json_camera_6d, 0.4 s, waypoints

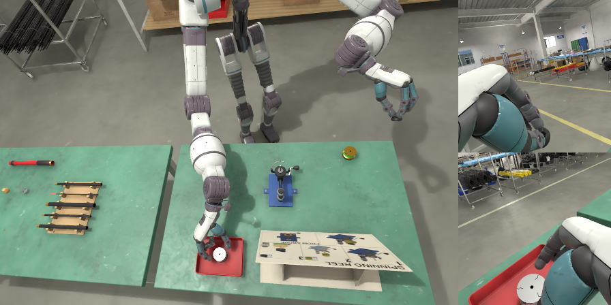R -44 379 1005, 43 84 33, -86 50 -13, 39, tips 22 17 153, 21 99 154, 8 54 92. L 557 -137 872, 35 86 37, -69 -3 72, 4, tips 21 -46 153, 30 -69 155, 6 -73 154. Base. Camera 1098, -16 -49 -86
{"right": {"position": [-0.044, 0.379, 1.005], "rotation": [0.270, 0.227, -0.936, -0.859, 0.496, -0.127], "gripper": 0.039, "thumb": [0.022, 0.017, 0.153], "index": [0.021, 0.099, 0.154], "middle": [0.008, 0.054, 0.092]}, "left": {"position": [0.557, -0.137, 0.872], "rotation": [-0.634, 0.511, -0.580, -0.688, -0.031, 0.725], "gripper": 0.004, "thumb": [0.021, -0.046, 0.153], "index": [0.030, -0.069, 0.155], "middle": [0.006, -0.073, 0.154]}, "base": [0.000, 0.000, 0.000]}

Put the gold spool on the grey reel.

{"right": {"position": [-0.005, 0.320, 0.968], "rotation": [0.326, 0.198, -0.925, -0.815, 0.554, -0.169], "gripper": 0.039, "thumb": [0.022, 0.016, 0.153], "index": [0.021, 0.098, 0.154], "middle": [0.008, 0.054, 0.093]}, "left": {"position": [0.557, -0.138, 0.872], "rotation": [-0.634, 0.511, -0.581, -0.689, -0.031, 0.725], "gripper": 0.000, "thumb": [0.026, -0.063, 0.147], "index": [0.029, -0.055, 0.150], "middle": [0.007, -0.069, 0.153]}, "base": [0.000, 0.000, 0.000]}
